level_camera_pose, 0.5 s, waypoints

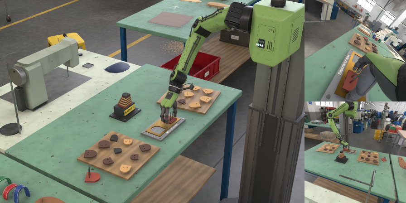R 81 1251 2020, 1 100 -7, -62 -5 -78, 68, tips 13 -2 125, 24 81 126, 6 81 125, -10 42 56. Base. Camera 1283, 0 49 87, 100 1 0
R520813755501600493438495422068t500500500i500500500m500500500r500500500 B500500500

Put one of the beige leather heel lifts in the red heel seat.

R515797752527596487441506419071t502505500i500509500m500507500r500498509
